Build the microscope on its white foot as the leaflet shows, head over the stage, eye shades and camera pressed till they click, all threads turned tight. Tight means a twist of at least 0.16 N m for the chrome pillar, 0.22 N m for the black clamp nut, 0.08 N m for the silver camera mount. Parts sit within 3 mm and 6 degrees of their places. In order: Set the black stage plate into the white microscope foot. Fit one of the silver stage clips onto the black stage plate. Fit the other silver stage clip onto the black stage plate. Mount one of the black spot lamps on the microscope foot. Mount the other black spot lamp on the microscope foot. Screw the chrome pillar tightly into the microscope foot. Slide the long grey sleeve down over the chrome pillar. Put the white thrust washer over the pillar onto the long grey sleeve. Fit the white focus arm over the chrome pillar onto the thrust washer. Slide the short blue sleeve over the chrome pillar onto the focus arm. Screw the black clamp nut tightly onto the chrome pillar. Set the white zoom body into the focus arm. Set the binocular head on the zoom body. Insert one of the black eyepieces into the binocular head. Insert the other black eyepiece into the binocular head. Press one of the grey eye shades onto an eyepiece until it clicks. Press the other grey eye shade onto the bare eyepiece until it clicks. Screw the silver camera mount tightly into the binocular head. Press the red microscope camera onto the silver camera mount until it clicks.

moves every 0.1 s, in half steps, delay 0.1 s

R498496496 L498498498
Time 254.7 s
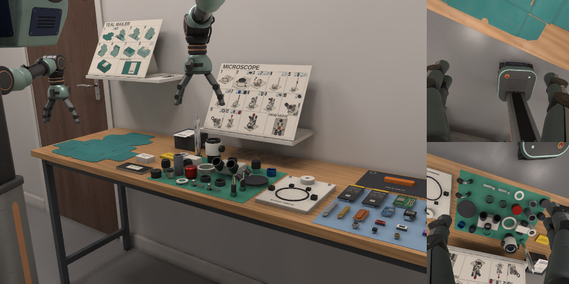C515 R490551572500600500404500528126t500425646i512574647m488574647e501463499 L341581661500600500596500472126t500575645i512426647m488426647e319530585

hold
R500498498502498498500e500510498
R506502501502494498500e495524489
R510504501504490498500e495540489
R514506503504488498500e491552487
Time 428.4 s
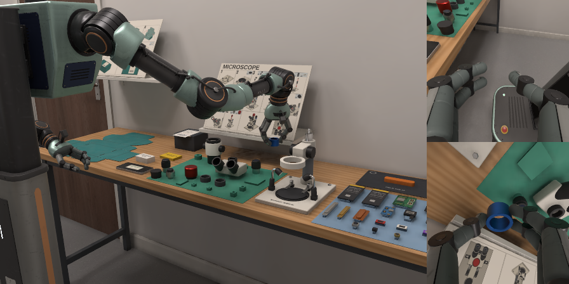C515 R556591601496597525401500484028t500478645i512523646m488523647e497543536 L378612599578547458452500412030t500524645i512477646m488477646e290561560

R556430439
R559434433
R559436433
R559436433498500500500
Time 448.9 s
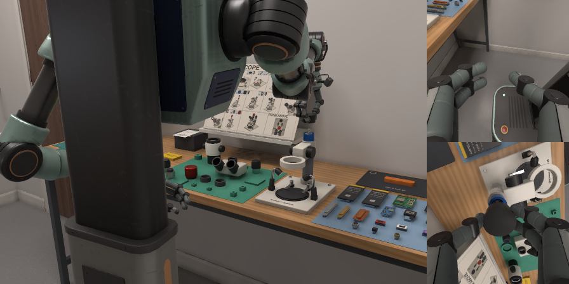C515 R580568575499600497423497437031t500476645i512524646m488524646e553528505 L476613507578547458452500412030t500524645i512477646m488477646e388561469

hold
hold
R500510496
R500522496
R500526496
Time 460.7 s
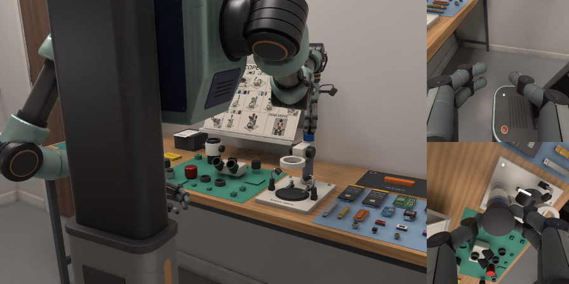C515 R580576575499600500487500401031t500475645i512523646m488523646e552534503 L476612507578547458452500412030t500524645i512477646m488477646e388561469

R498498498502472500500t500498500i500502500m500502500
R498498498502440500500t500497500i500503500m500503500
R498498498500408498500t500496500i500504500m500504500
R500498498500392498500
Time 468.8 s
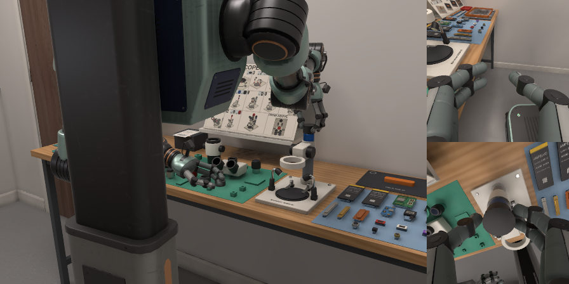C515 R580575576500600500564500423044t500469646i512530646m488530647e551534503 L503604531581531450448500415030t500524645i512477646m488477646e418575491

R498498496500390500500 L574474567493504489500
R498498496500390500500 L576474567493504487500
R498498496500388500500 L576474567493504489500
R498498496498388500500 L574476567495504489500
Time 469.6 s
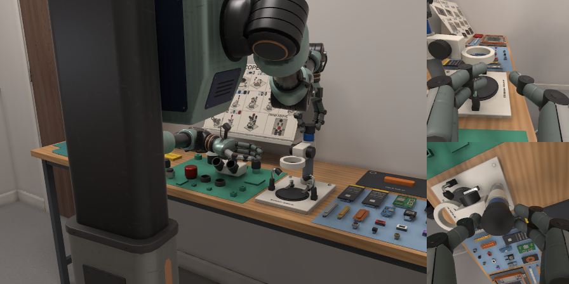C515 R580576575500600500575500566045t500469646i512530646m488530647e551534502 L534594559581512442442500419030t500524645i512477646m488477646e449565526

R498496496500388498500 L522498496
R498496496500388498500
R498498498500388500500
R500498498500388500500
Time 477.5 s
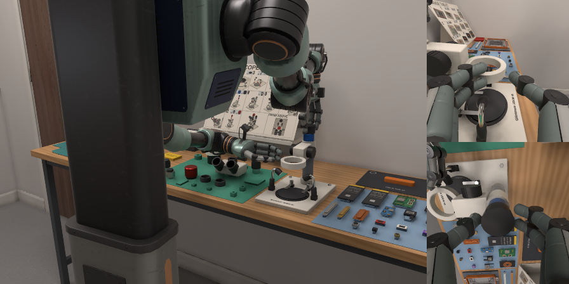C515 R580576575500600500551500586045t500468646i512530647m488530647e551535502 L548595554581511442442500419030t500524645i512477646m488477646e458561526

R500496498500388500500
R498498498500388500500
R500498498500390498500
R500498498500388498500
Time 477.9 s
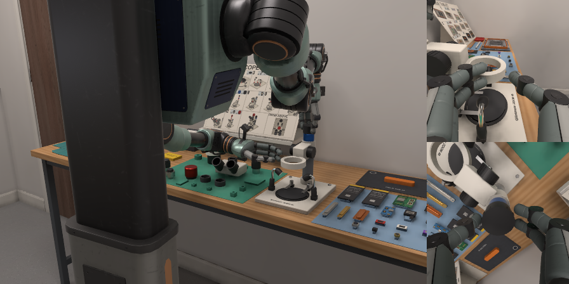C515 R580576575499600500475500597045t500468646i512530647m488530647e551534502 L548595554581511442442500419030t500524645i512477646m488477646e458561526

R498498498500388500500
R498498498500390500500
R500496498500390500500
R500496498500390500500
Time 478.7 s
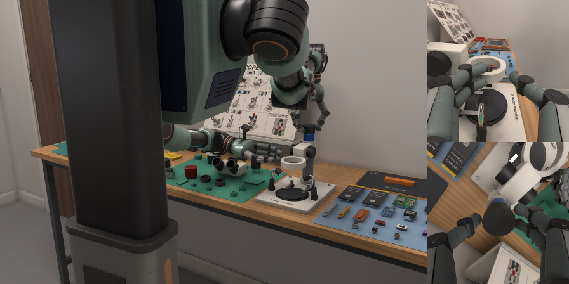C515 R580576575499600500404499471045t500468646i512530647m488530647e552534503 L548595554581511442442500419030t500524645i512477646m488477646e458561526

hold
hold
hold
R498500498500504498500t500506500i500495500m500495500
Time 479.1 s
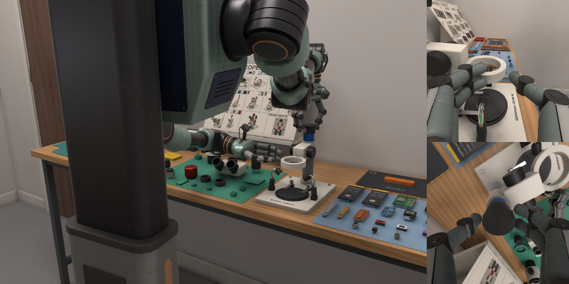C515 R580576575499600500412499453045t500468646i512530647m488530647e552534502 L548595554581511442442500419030t500524645i512477646m488477646e458561526

R498500496498508498500
R498498496498514498500t500506500i500495500m500495500
R498498498500524500500t500506500i500495500m500495500
R498498498502556500500t500501500i500495500m500495500
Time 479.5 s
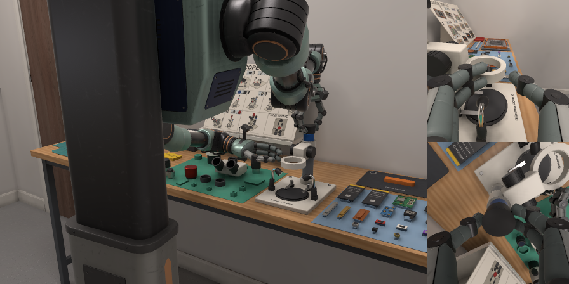C515 R580576575500600499409500458036t500473646i512526647m488526647e551534503 L548595554581511442442500419030t500524645i512477646m488477646e458561526

R498498496502588500500i500498500m500499500
R498498496500606500500t500507498i500496499m500495499
R500498496500610500500t500514495i500493497m500492497
R500498496500612500500t500518493i500489496m500488496
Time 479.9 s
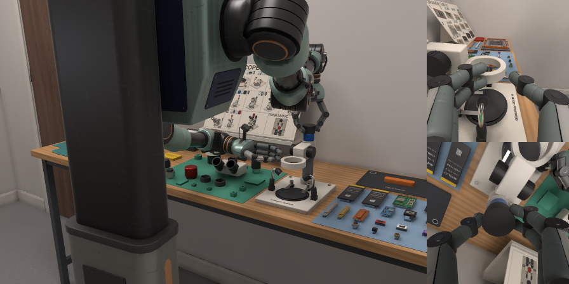C515 R580576575500600500401500512033t500474646i512524647m488525647e551534502 L548595554581511442442500419030t500524645i512477646m488477646e458561526

R498496496502614500500t500517494m500488496
R498496498502612498500i500489497m500487496
R498496498500612498500
R498496498500612500500
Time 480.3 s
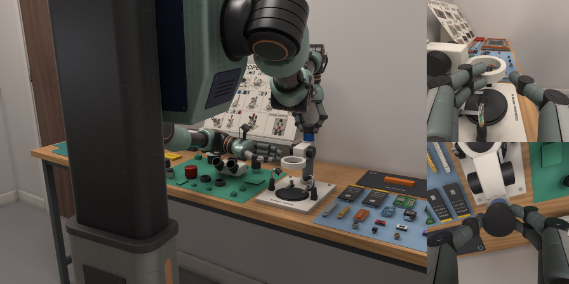C515 R580576575500600500440500580030t500476645i512523646m488524646e551535502 L548595554581511442442500419030t500524645i512477646m488477646e458561526

R498496498500612500500
R498496498500612500500
R498496498500614500500
R498496498500612500500
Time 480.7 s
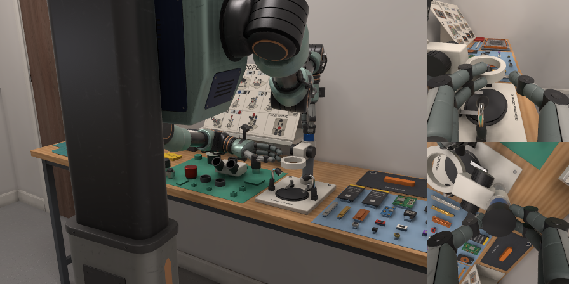C515 R580576575500600500516500599030t500476645i512523646m488524646e551535502 L548595554581511442442500419030t500524645i512477646m488477646e458561526

R498496498500610498500
R500496498500614498500
R500496498502612500500
R500496498502612500500
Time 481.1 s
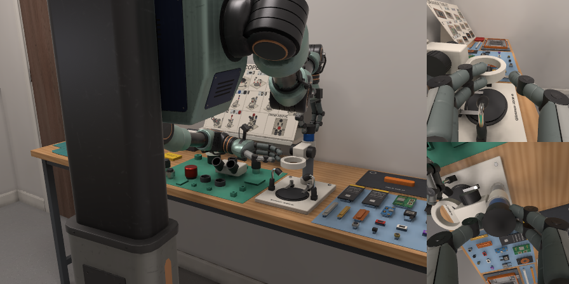C515 R580577575501600500583500556030t500476645i512523646m488524646e551535502 L548595554581511442442500419030t500524645i512477646m488477646e458561526

R500496498500610500500
R500496498500612500500
R500496498502612500500
R500496498502612500500
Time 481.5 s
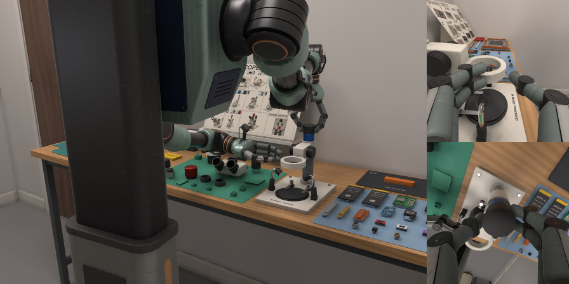C515 R580577575501600499598499479030t500476645i512523646m488524646e551535503 L548595554581511442442500419030t500524645i512477646m488477646e458561526

R500496496502612500500
R500496496500612500500
R500496496500612500500
R500496496502612500500
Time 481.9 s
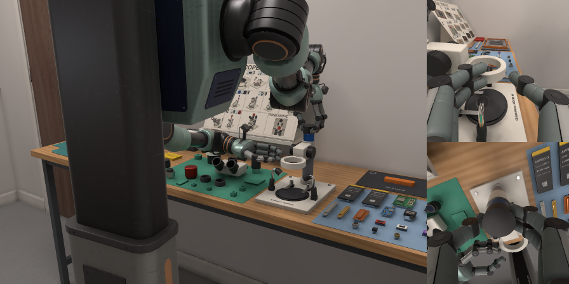C515 R580577575501600500553499415030t500476645i512523646m488524646e551535503 L548595554581511442442500419030t500524645i512477646m488477646e458561526

R500496496502606500500
R500496496502568500500
R498496496500528500500
hold
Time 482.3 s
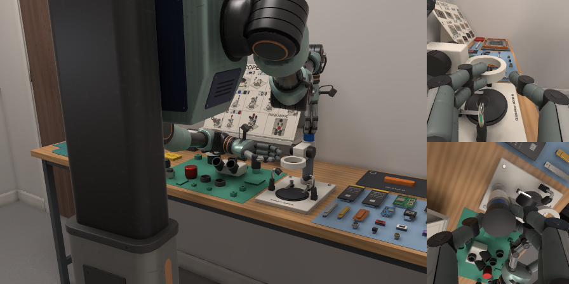C515 R580577575501600500487500401030t500476645i512523646m488524646e551534503 L548595554581511442442500419030t500524645i512477646m488477646e458561526

hold
R498496496502496500500t500512497i500492498m500490498
R498496496502492500500t500504499i500497499m500497499
R498496496500484500500t500499500i500501500m500501500
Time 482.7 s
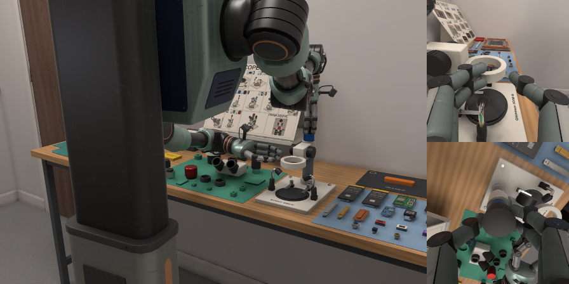C515 R580577575501600499486499401030t500476645i512523646m488524646e551534503 L548595554581511442442500419030t500524645i512477646m488477646e458561526

R498496498500470500500t500498500i500502500m500502500
R498496498500438500500t500497500i500503500m500504500
R498498496500408500500t500497500i500504500m500505500
R496498496500396500500t500495499i500505500
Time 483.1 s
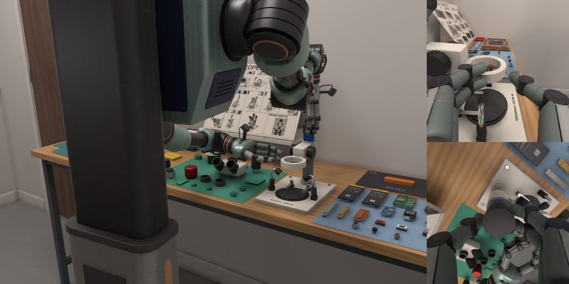C515 R580576575500600500511499401036t500473646i512525646m488526647e551534503 L548595554581511442442500419030t500524645i512477646m488477646e458561526

R496498496500390500500t500496500
R498498498500390500500t500498500
R498498498500390500500
R498498496500390500500
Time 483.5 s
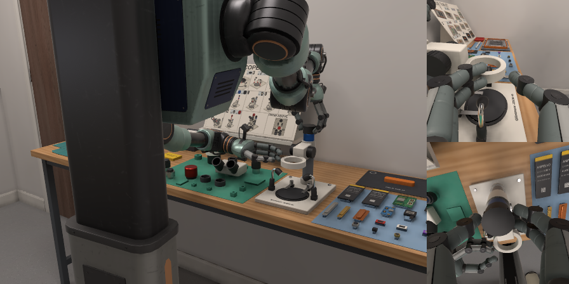C515 R580576575500600500578500437044t500469645i512529646m488530647e551535502 L548595554581511442442500419030t500524645i512477646m488477646e458561526

R498498496498390500500
R498498496498388500500
R498498498500388500500
R498498496500388500500
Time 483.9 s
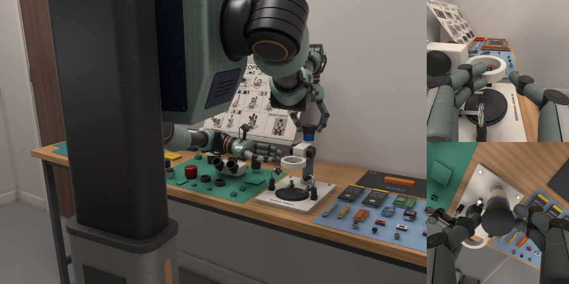C515 R580576575500600499599500511044t500469646i512530646m488530647e551534502 L548595554581511442442500419030t500524645i512477646m488477646e458561526

R500498496500388500500
R500498496500390500500
R500498498500390500500
R498498498498390500500
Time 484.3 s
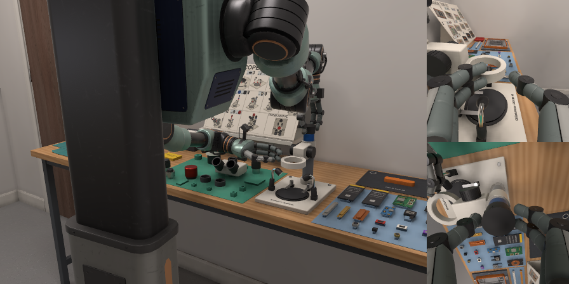C515 R580576575500600500560500580044t500469646i512530646m488530647e551535502 L548595554581511442442500419030t500524645i512477646m488477646e458561526

R500496498498388500500
R498498496500390500500
R500498496500392500500
R500498498500390500500
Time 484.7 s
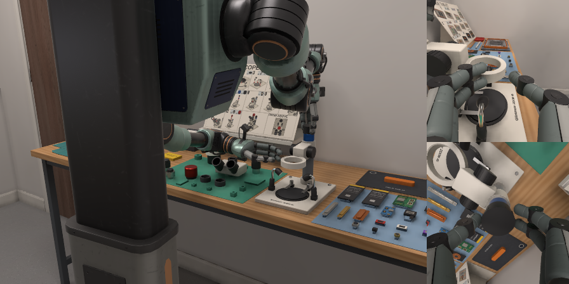C515 R580576575500600500485500599044t500469646i512530646m488530647e551535502 L548595554581511442442500419030t500524645i512477646m488477646e458561526

R500496498500388500500
R498498498500390500500
R498498498498388500500
R500498498498390500500
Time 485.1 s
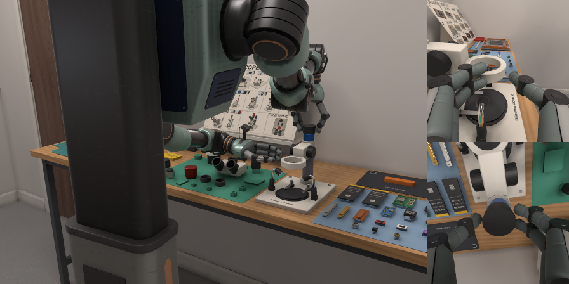C515 R580576575500600500418500558044t500469646i512530646m488530647e551535502 L548595554581511442442500419030t500524645i512477646m488477646e458561526

R498496498500390500500
R498496498500390500500
R498498498500396500500
R498498500500434500500
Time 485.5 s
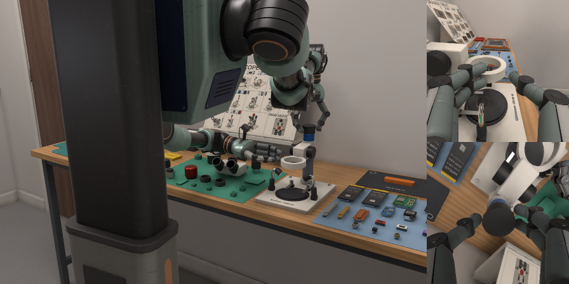C515 R580576575500600499402500482044t500469646i512530646m488530647e551534502 L548595554581511442442500419030t500524645i512477646m488477646e458561526

hold
hold
hold
R498496496502504500500t500505500i500495500m500495500
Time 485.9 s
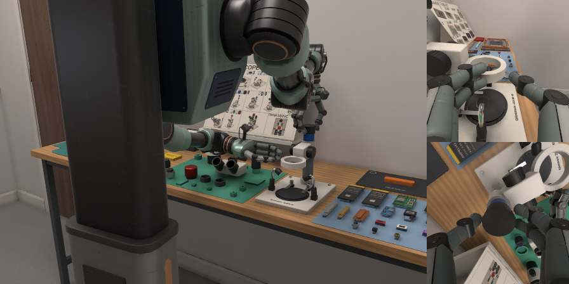C515 R580576575500600499411500454044t500469646i512530646m488530647e551534503 L548595554581511442442500419030t500524645i512477646m488477646e458561526

R498496496502506500500
R500498496502512500500t500505500m500495500
R500498496500522500500t500505500i500496500m500495500
R498498496500554500500t500499500i500501500m500495500
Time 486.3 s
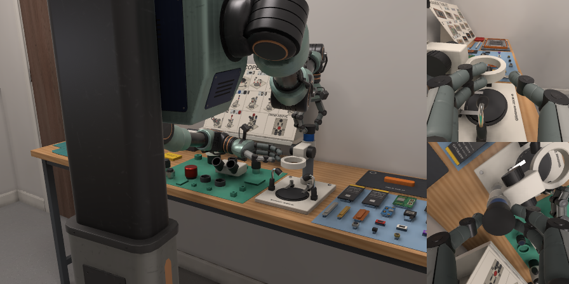C515 R580576575500600501409500458036t500473646i512526646m488526647e551535502 L548595554581511442442500419030t500524645i512477646m488477646e458561526

R498498496500588500500t500504499i500498500m500497499
R498498496500604500500t500512496i500492498m500491497
R498498496500604500500t500517494i500488497m500489496
R498498496502604500500t500512496i500492498m500491497
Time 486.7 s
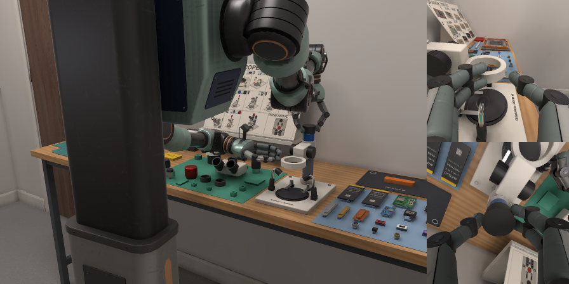C515 R580576575500600500401500512033t500475645i512524646m488524647e551535502 L548595554581511442442500419030t500524645i512477646m488477646e458561526

R498496496502606500500t500513496i500492498m500490497
R498496498500606500500t500513496i500491498m500489497
R498496498500608500500t500515495i500490497m500487496
R498496498500608500500
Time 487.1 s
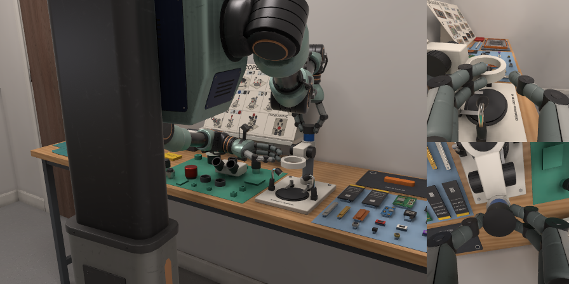C515 R580577575500600500436500577031t500476645i512523646m488524646e551535502 L548595554581511442442500419030t500524645i512477646m488477646e458561526

R498496498502606500500
R498496498500608500500
R498496498500608500500i500489497
R500496498500606500500t500516494m500486496
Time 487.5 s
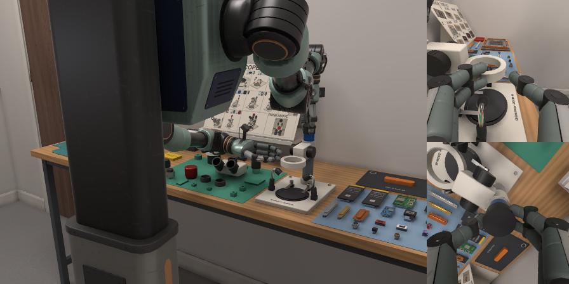C515 R580577575500600500509500600030t500476645i512523646m488524646e551535502 L548595554581511442442500419030t500524645i512477646m488477646e458561526

R500496498502608500500
R500496498502604500500t500519493i500487496m500485495
R500496498500606500500t500521492i500486495m500483495
R500496498500606500500
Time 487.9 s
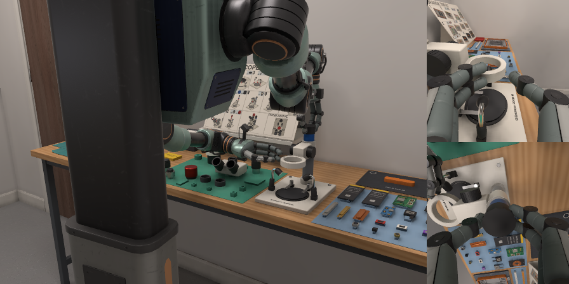C515 R580577575500600501576499565030t500476645i512523646m488524646e551536502 L548595554581511442442500419030t500524645i512477646m488477646e458561526

R500496498500608500500
R500496496502608500500i500486496
R500496496502606500500
R500496496502608502500
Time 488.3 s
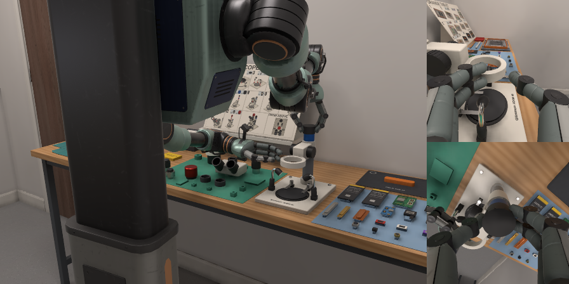C515 R580577575501600500600499495030t500476645i512522646m488523646e551535502 L548595554581511442442500419030t500524645i512477646m488477646e458561526

R500496496500608502500
R500496496500608502500
R500496496500600500500 Lm500499501
R500496496502566500500
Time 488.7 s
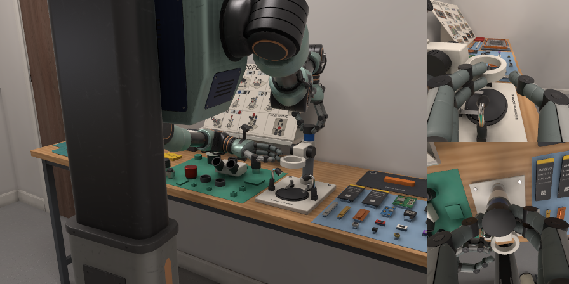C515 R580577575500600500568500427030t500476645i512522646m488523646e551535502 L548595554581511442442500419030t500524645i512477646m488478646e458561526

hold
hold
R498496496
R498496496500506500500
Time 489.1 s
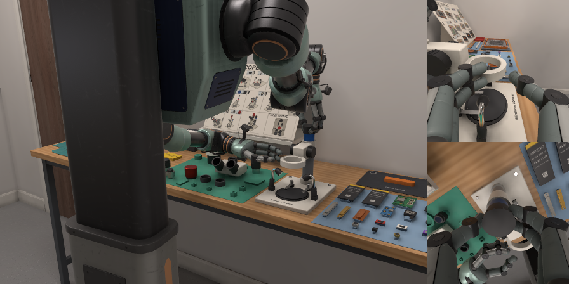C515 R580577575501600500545500411030t500476645i512522646m488523646e551535502 L548595554581511442442500419030t500524645i512477646m488478647e458561526

R498496496500524500500 Lm500498500
R498496496502548502500
R500496496502578502500
R500496496502592500500 Lm500498501
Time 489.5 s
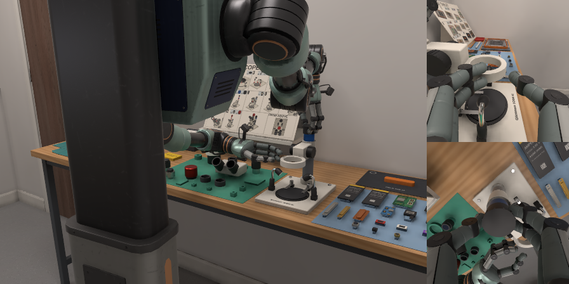C515 R580577575500600500523500403030t500476645i512522646m488523646e551535502 L548595554581511442442500419030t500524645i512477646m488478646e458561526

R498494496502564500500
hold
R498496496502506500500
Lm500497501
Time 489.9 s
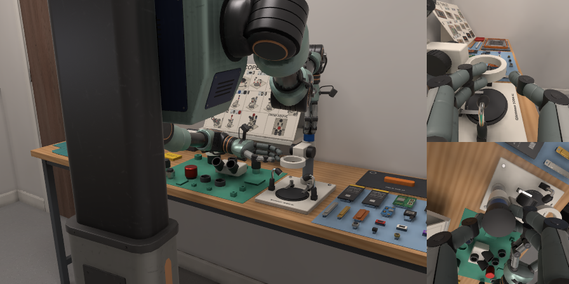C515 R580577575500600500487500401030t500476645i512522646m488523646e551535502 L548595554581511442442500419030t500524645i512477646m488478646e458561526

Rt500516495i500490497m500487496
R498496496500500500500t500505499i500497499m500496499
R498496496500494500500t500499500i500501500m500501500
R498496498502486500500t500498500i500502500m500502500 Lm500497501
R498496498502474500500t500497499i500503500m500503500
